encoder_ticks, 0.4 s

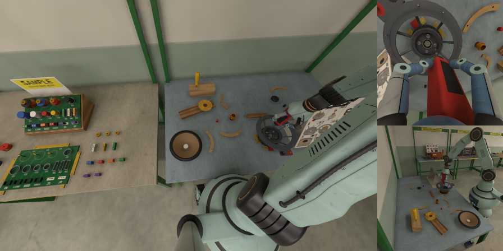R joints 49 22 117 21 37 -90, 322 -308 194, 15 6 -99, 90 41 17, 40, tips 0 -24 145, 22 17 145, -30 13 146. Torso joints 317. Base. Camera 34 203 751, 48 -5 -87, -10 -99 0
2601,2295,3379,2284,2466,1029,40,0,-24,145,22,17,145,-30,13,146,317,0,0,2048

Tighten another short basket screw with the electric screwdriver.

2604,2287,3385,2283,2466,1044,25,1,-8,138,-10,4,126,7,1,127,317,0,0,2048
